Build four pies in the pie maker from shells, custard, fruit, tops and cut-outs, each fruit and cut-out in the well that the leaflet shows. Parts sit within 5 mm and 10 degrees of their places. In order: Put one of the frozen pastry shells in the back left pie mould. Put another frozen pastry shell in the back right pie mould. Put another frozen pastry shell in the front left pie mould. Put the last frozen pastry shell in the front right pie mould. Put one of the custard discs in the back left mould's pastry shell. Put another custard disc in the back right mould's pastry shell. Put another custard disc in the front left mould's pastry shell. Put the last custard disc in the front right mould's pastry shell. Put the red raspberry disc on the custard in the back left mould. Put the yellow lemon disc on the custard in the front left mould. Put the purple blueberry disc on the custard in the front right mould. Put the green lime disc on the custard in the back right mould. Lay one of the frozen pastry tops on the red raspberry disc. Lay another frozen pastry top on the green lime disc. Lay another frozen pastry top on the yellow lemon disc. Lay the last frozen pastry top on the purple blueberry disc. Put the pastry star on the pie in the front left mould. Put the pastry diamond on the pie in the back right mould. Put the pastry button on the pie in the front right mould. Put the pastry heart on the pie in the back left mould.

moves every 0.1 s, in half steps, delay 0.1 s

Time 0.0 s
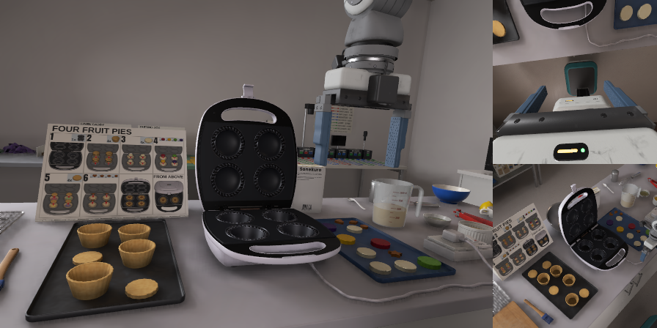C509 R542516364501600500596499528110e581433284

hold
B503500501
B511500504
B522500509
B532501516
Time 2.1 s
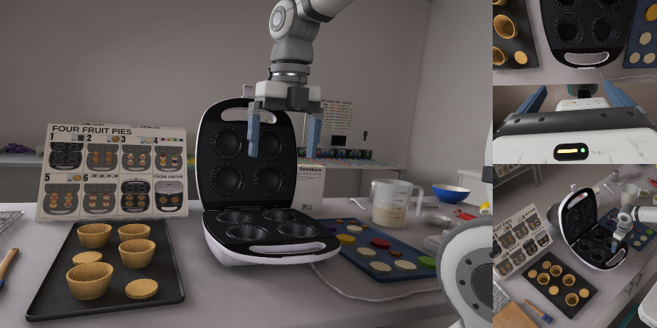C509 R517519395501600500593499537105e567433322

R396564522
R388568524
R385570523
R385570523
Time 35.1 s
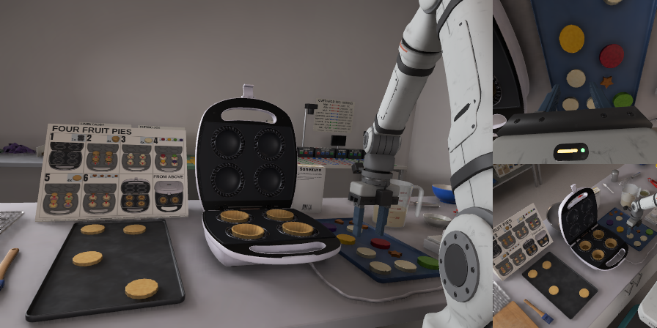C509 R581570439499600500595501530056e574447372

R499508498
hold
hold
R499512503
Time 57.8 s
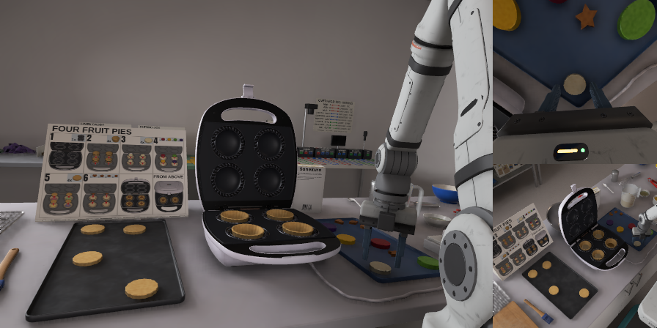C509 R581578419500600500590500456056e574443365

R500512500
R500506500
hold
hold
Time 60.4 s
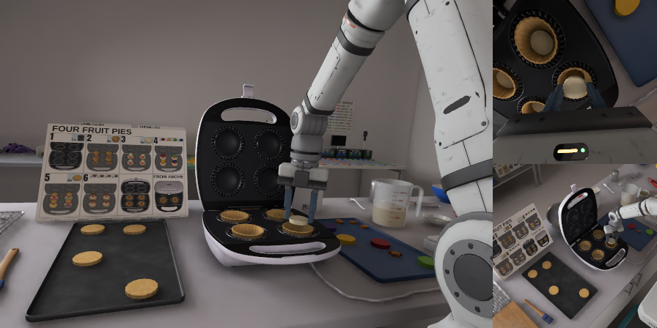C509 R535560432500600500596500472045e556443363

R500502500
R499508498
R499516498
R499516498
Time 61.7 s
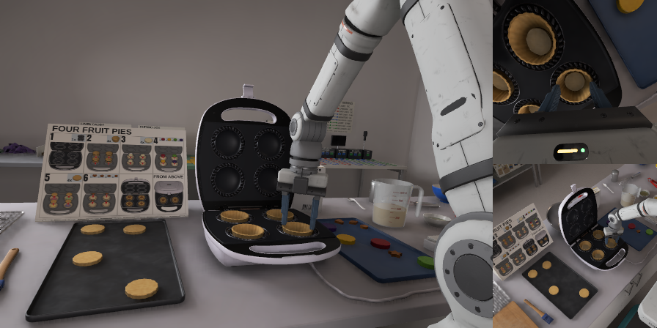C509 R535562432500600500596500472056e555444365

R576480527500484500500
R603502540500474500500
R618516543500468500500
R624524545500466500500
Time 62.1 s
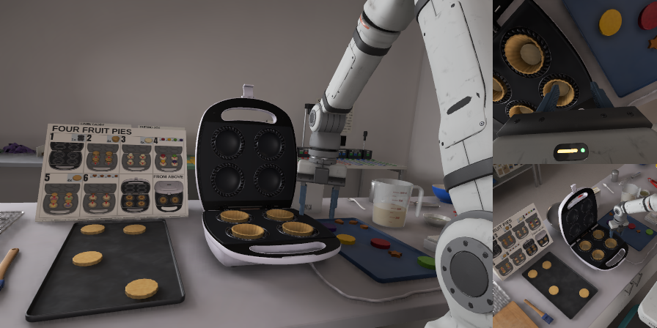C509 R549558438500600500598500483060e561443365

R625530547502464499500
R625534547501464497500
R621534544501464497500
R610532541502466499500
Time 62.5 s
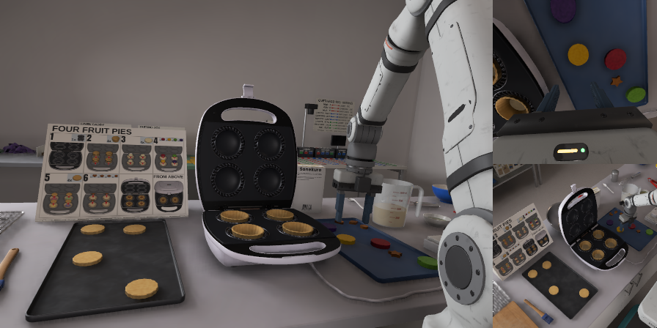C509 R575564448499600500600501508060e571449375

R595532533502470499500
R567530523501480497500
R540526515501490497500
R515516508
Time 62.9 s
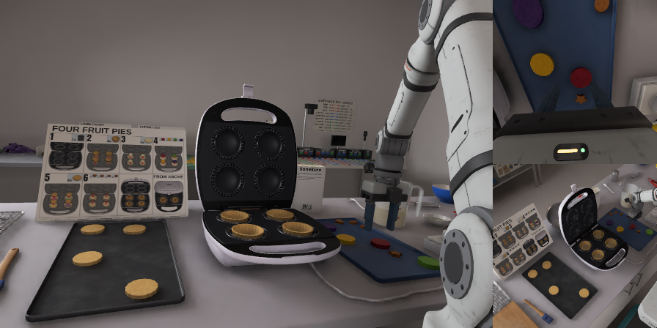C509 R595570455499600500596501528060e581456383

hold
R500500500500500500500
hold
hold
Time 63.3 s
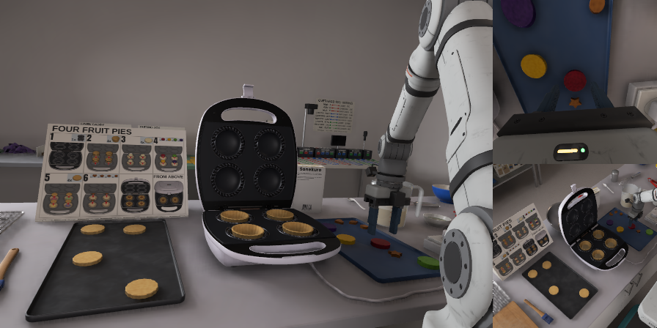C509 R597572456500600500595500530060e582457385

R500512500
R498524501
R499530503
R501526502
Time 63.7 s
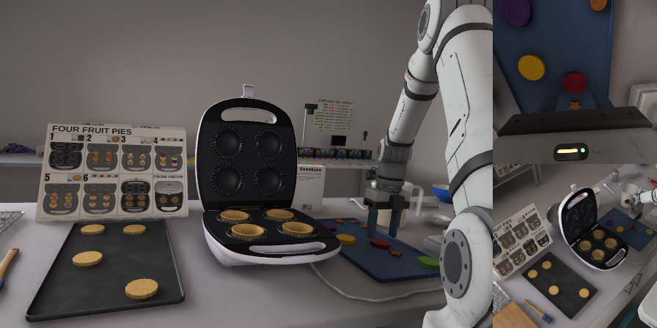C509 R596576456500600500595500530060e582458386

R500520500
R500512500
hold
hold
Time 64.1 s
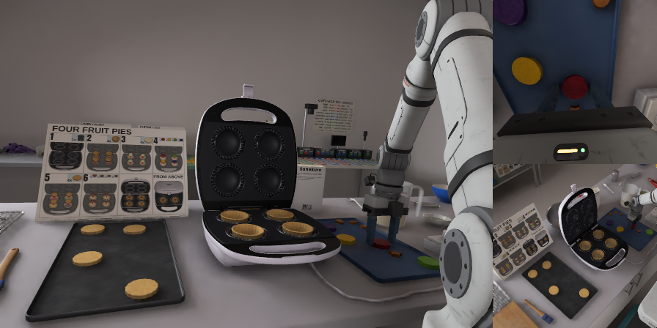C509 R596579456500600500595500530060e583460388

R499500498502500499486
hold
R500500500
hold
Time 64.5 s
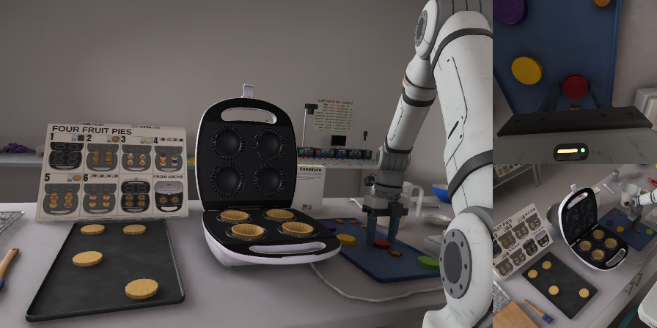C509 R596579456500600500595500530053e582460388

hold
hold
R500500500500500500496
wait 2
R499478498
R493454499498500501500
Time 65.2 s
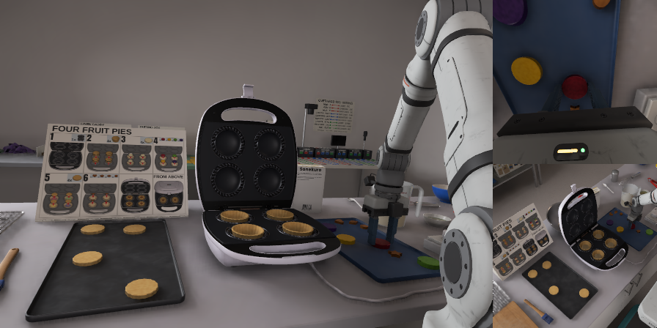C509 R596579456500600500595500530049e582460388

R477430499
R453422498
R420428495
R393444491
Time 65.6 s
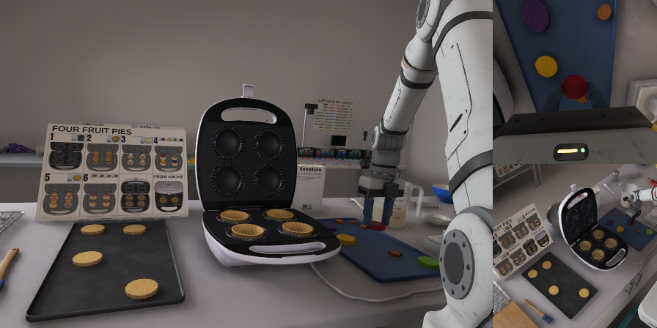C509 R590565456500600500595500530049e579454382

R377466491
R372482489
R369492488
R369494488
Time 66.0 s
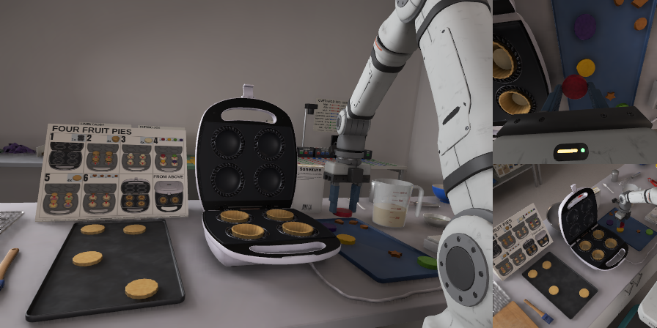C509 R564558453501600500595499530049e568450376

R370496490499498503500
R370496490
R370498490
R367496489
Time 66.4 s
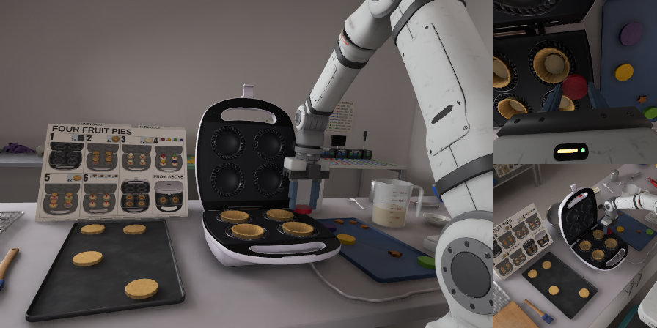C509 R537557451500600500595500531049e557449375

R369496488
R372498489
R384502492498498501500
R401504494
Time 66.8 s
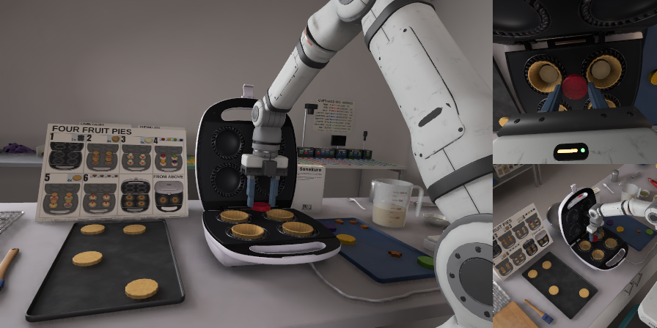C509 R510557448500600500595500531049e545452375

R431510494
R459514495
R483510498
hold
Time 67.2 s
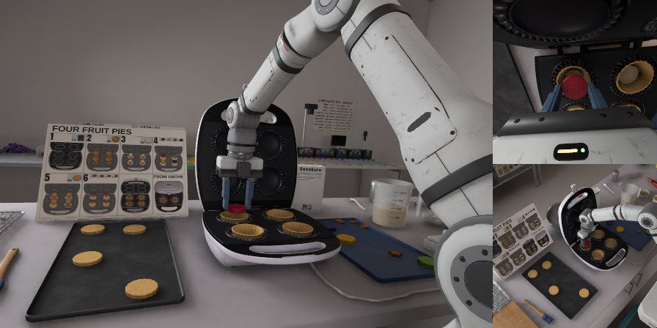C509 R497559447500600499595500531049e537456377

hold
hold
R500508500502500499500
R502516499
R502518499
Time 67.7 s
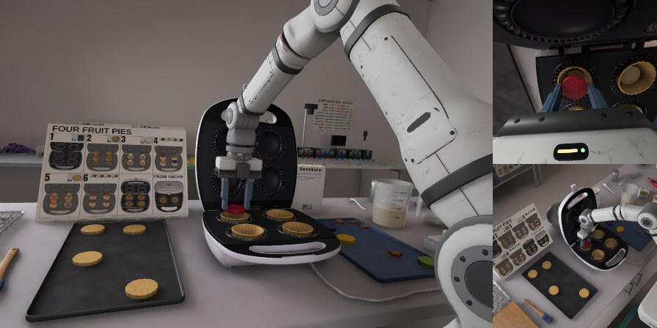C509 R497560447500600500595500531049e537456377

R501514502500500500511
R500508500
hold
hold
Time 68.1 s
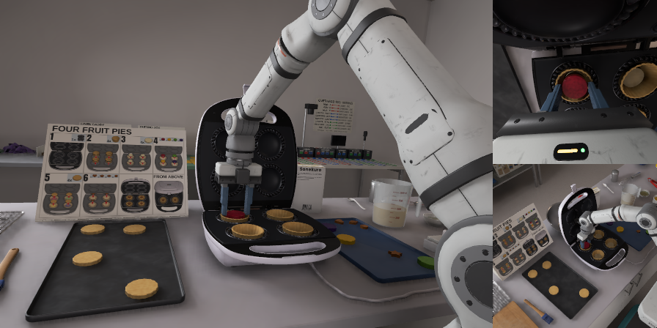C509 R497563447500600500595500531055e536457378

R500500500
hold
hold
hold
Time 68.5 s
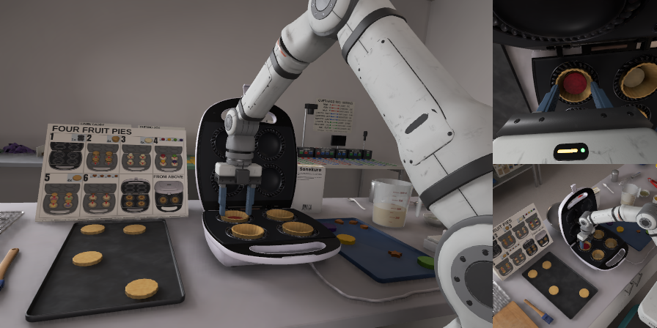C509 R497563447500600500595500531060e536457378

R512484501
R527472504
R562472510
R593484514
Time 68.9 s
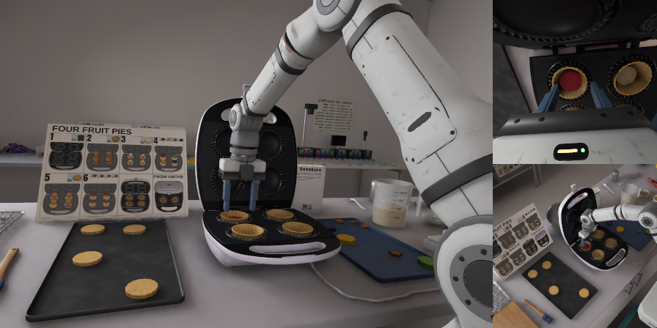C509 R501560448500600500595500531060e538456377

R618494516500502500500
R628498518
R632500518
R633502520
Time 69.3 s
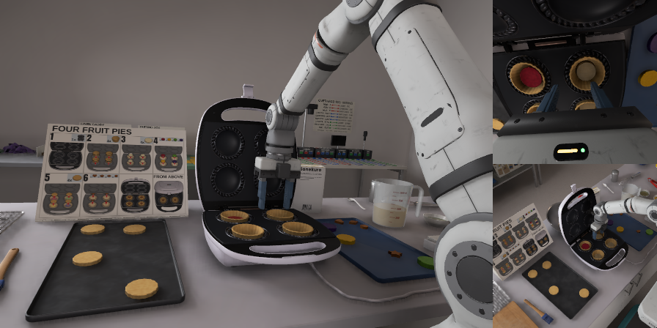C509 R525558452500600500595500531060e549452377

R633502520
R630504519502502499500
R628512520
R626522519
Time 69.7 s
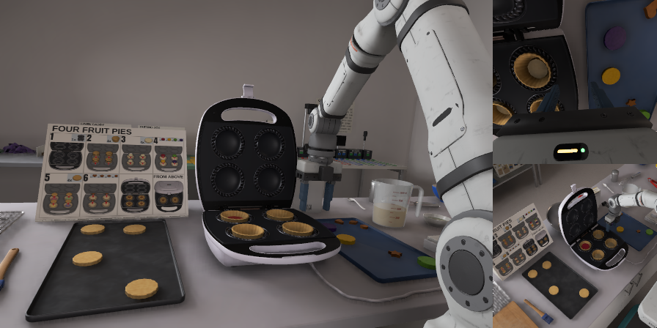C509 R553559456499600500595501530060e560451378

R608538515
R583550510
R547552507
R520542503
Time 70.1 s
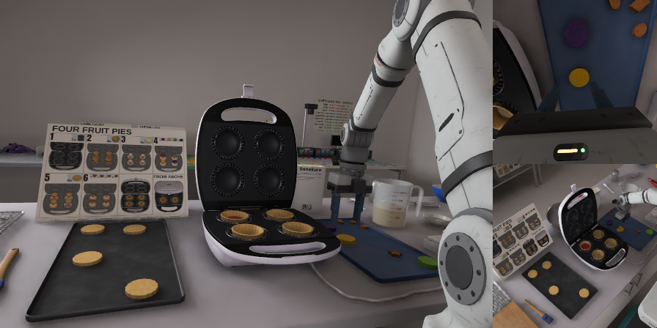C509 R573568459499600500595501530060e570455383

R505524502
hold
R500500500
hold
R498502501
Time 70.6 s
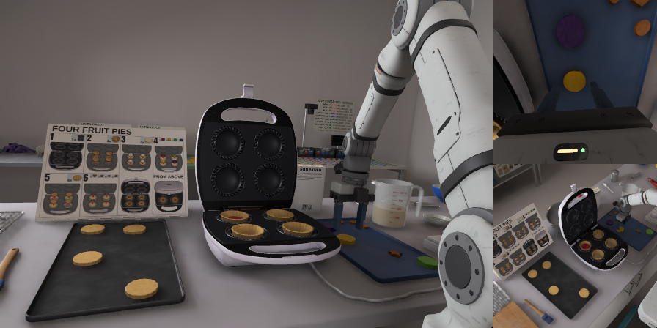C509 R574572459500600500595500530060e571457386

R498512501
R498524501
R498528501
R500526500499500498500
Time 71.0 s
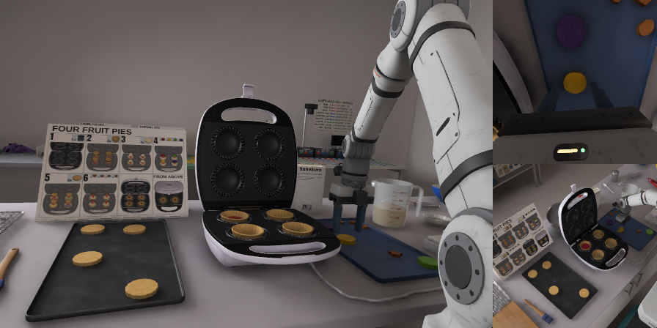C509 R574575460500600500595500530060e571458387

R500520500
R500512500
hold
hold
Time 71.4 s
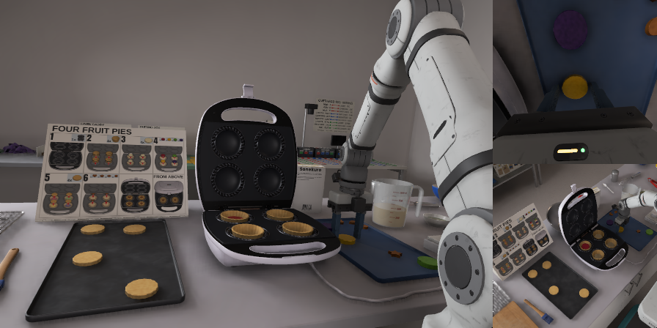C509 R574579460501600500595499530060e571460390

R500500500500502500486
hold
hold
hold
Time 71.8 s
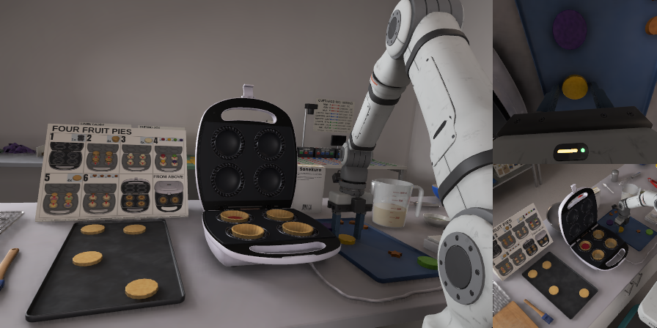C509 R574579460501600500596499529055e571460390

hold
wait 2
R500500500500498500496
hold
hold
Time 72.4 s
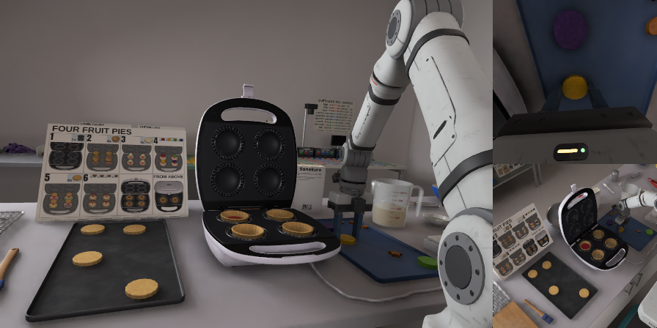C509 R574579460501600500595499530048e571460390

R499480498
R496458497499502503500
R484430495
R468418490
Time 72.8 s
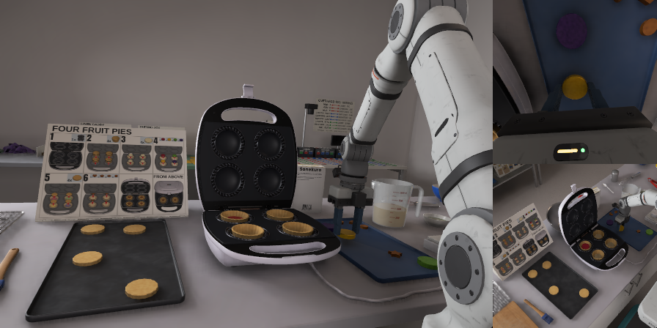C509 R573574459500600500596500529048e571459388

R439422483500498500500
R413442474
R393466466
R386482461
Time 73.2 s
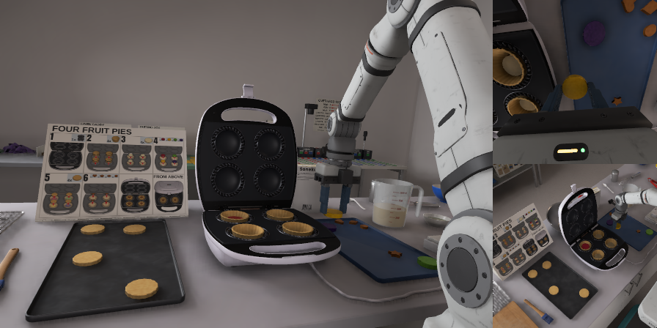C509 R559559455500600500595500530048e566451379

R383490456
R386494448
R389494441
R393494435
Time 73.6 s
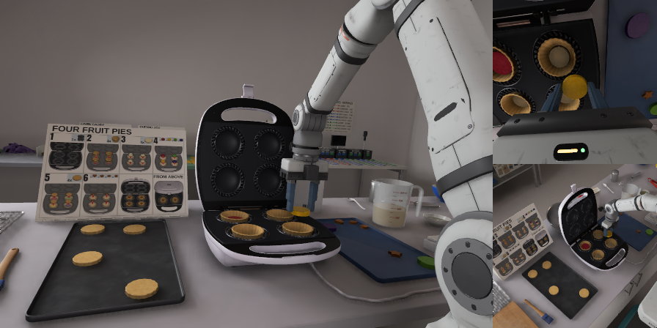C509 R535558445500600500595500530048e556448372

R396494429
R401496426498498501500
R413498431
R429502443
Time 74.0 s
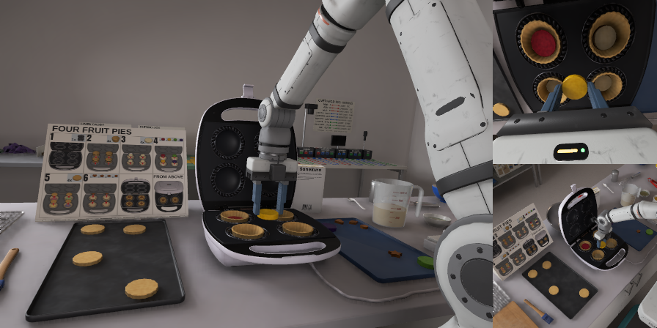C509 R514557430500600500595500531048e548444364

R451510460
R472514477
R488510490
hold
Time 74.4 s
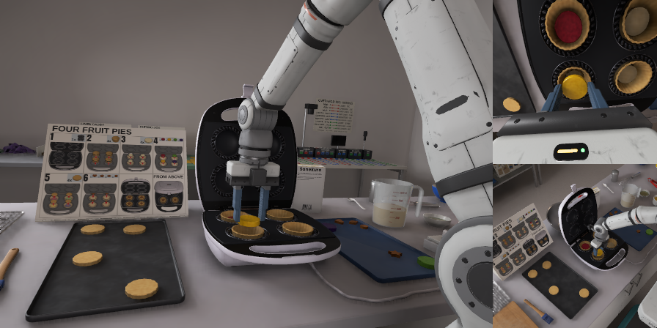C509 R505559423500600500595500531048e544444360

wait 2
R500500500
R500502500
R500510500
R502518499
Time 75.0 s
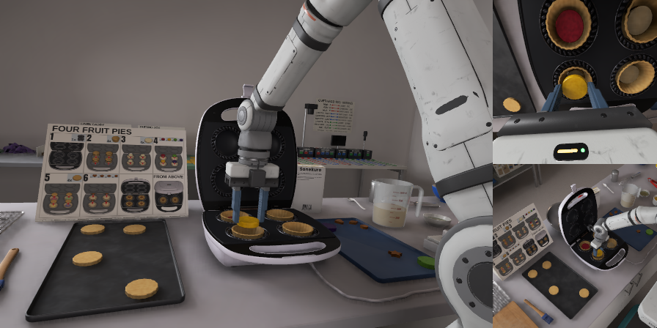C509 R505559422500600500595500531048e544444360

R502520499502500499500
R502516499502500499511
R500508500
hold
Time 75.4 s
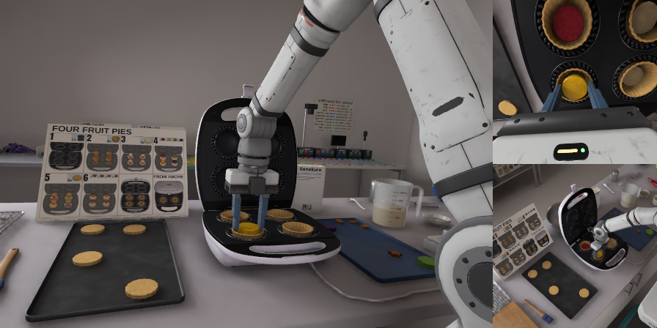C509 R505563422500600500595500531048e543445362

R500500500
R500500500
R500500500
hold
hold
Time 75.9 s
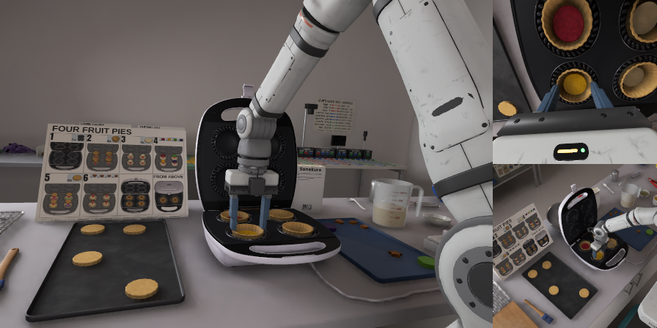C509 R505563422500600500595500531059e543445362

R507486505
R518474517
R541474539
R563484559498500501500
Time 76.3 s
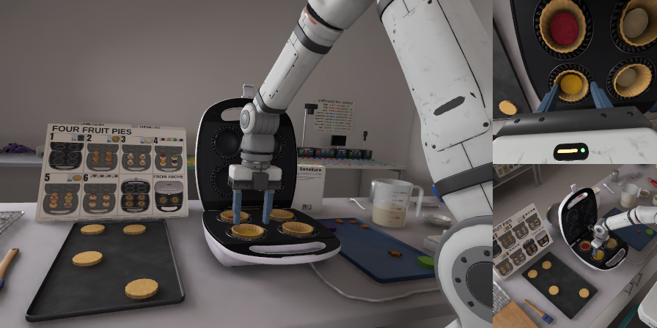C509 R508560425500600500595500531059e544445362

R580494577
R588498584500500500500
R591502585
R594502586
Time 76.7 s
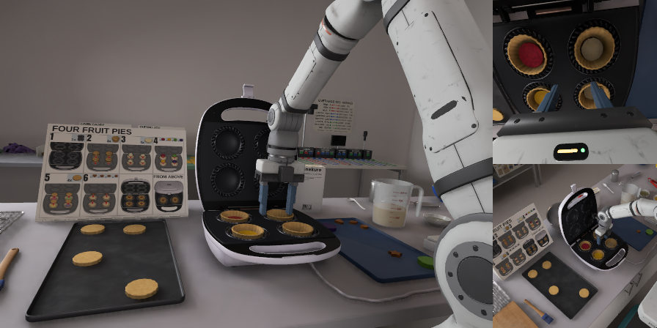C509 R524558441499600499595501531059e550447369

R594504586
R594504586
R592506587
R592508587
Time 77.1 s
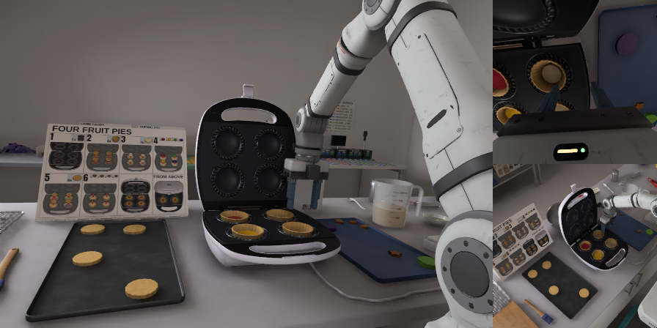C509 R544559459499600499595501531059e557453380

R591514585
R586524581
R573540568
R554550550
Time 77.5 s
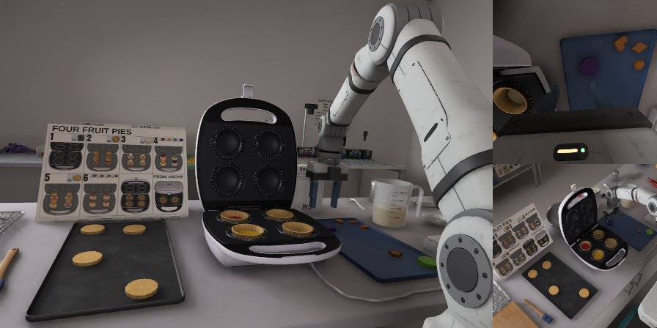C509 R562563477499600499595501531059e565463392

R529548528502502499500
R511540512
R501522502
hold
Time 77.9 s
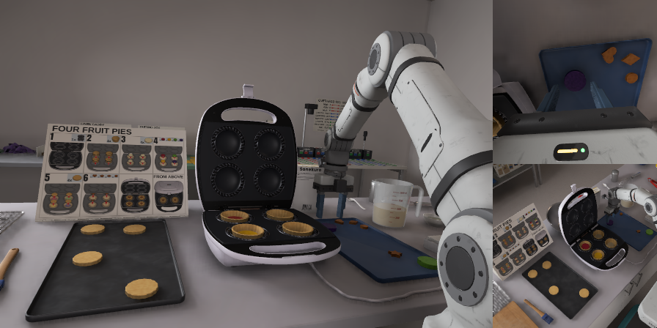C509 R567572482500600500595501530059e568472400

hold
R500500500
R500502500
R500512500
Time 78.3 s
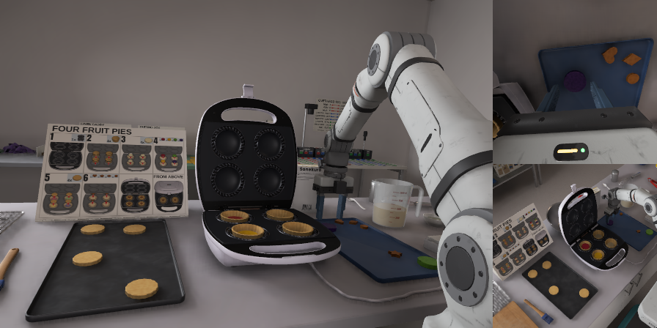C509 R567573482500600500595500530059e568472400

R499520498
R500526500
R500526500
R500520500
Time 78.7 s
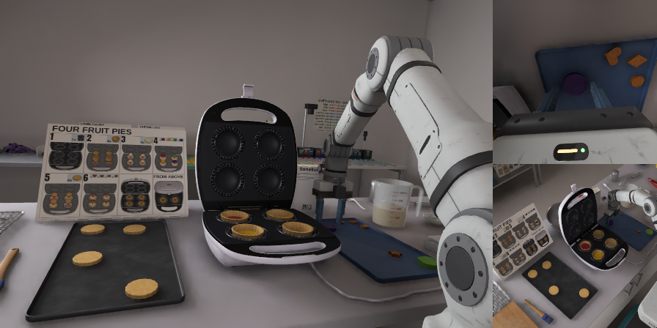C509 R567577482500600500595500530059e568473401

R500510500
hold
hold
R500500500500498500486
hold
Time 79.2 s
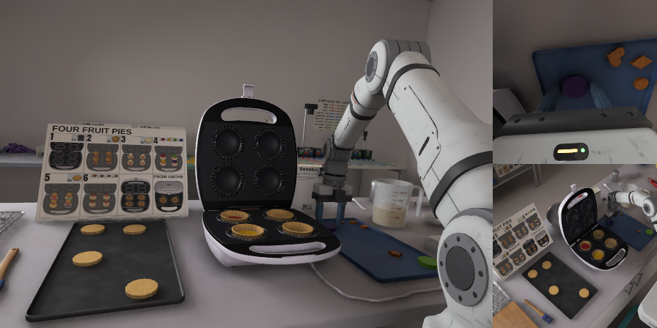C509 R567579483500600500595500530059e568475402

hold
hold
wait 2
R499500498500502500496
hold
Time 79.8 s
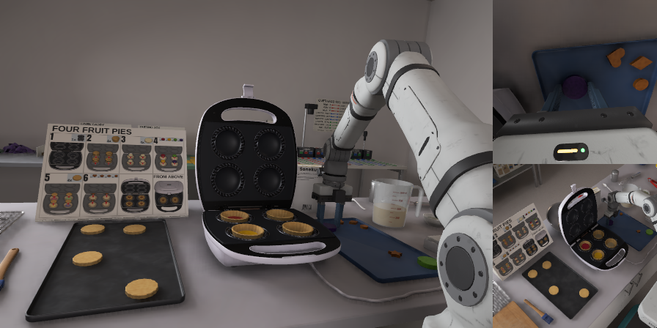C509 R567579483500600500595500531049e568475402

hold
hold
R500478500
R497454495501498497500
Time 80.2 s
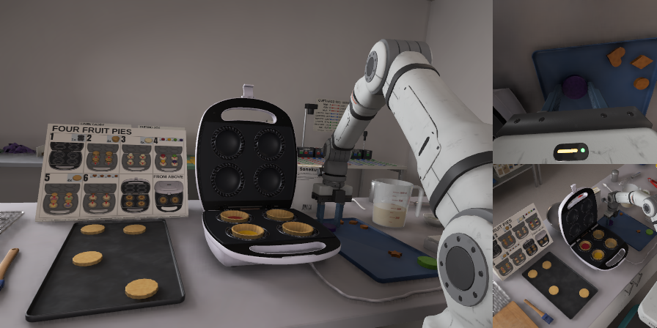C509 R567579482500600500595500530049e568475402

R487428480
R474420460500500500500
R457426432
R443442410
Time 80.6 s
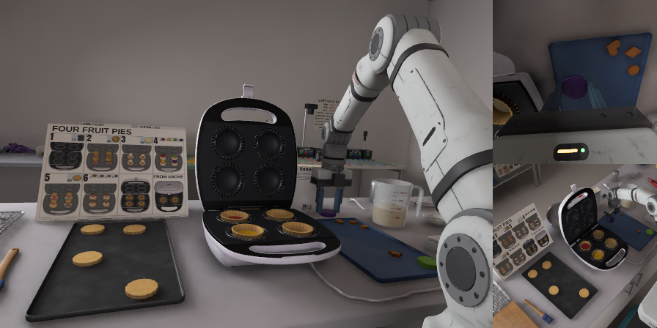C509 R563564477501600501595499530049e567466395

R433462395
R430480390498498501500
R429490388
R430494390
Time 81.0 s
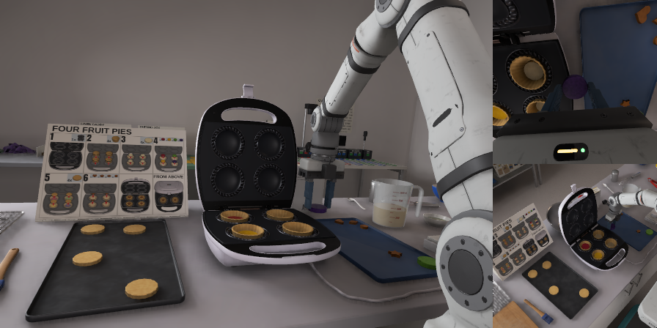C509 R550558455500600501595499531049e561452379

R436498401
R445502414
R461508439
R476514463
